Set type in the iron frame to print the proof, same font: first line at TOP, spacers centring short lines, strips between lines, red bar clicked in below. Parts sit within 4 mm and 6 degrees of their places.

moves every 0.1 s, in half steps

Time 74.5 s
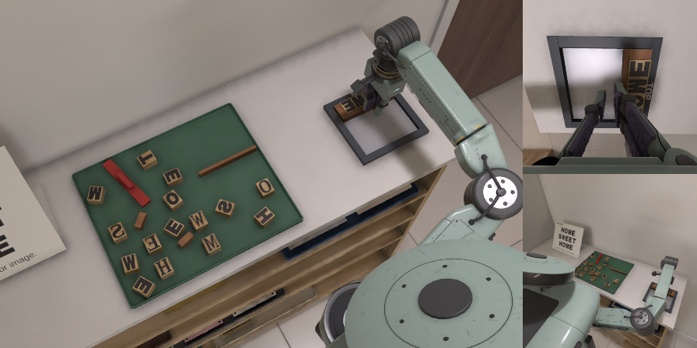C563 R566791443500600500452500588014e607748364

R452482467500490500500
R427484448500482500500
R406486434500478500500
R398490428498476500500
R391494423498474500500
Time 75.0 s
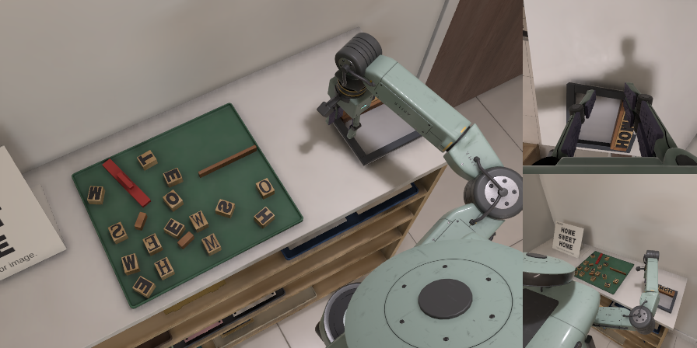C563 R544787428500600500437500578046e606744364

R394496425498474500500
R394498425498474500500
R394502427498476502500
R392504425498476502500e458486532
R394506425498474500500
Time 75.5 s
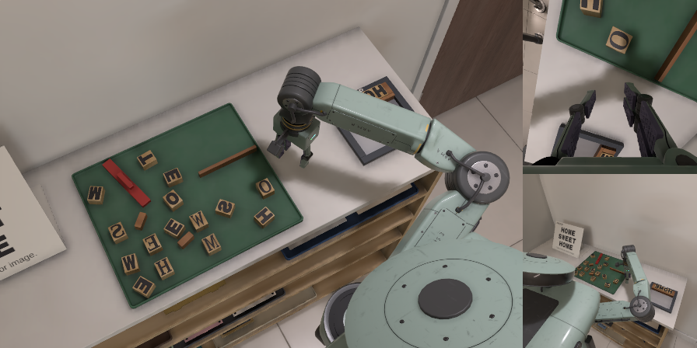C563 R514788407500600500420500560046e597741370

R393506423498474500500
R396506426498476502500
R394506427498476502500
R401506431500476502500
R416508443500480502500
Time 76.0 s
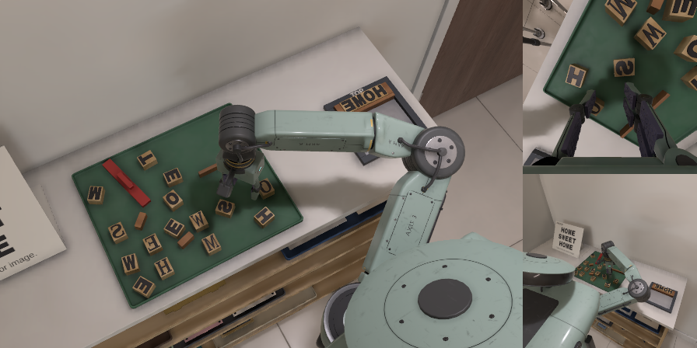C563 R486789388500600501409500540046e578737382

R435506457498484500500e438522536
R462506474498490500500e457528528
R481506488e480516512
R495502495
hold
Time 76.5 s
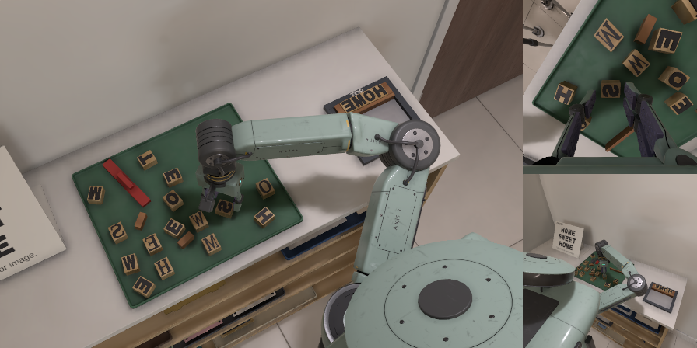C563 R479791383500600500406500535046e568741387

hold
R498512500
R496522501500498500500
R498526500
R500522500
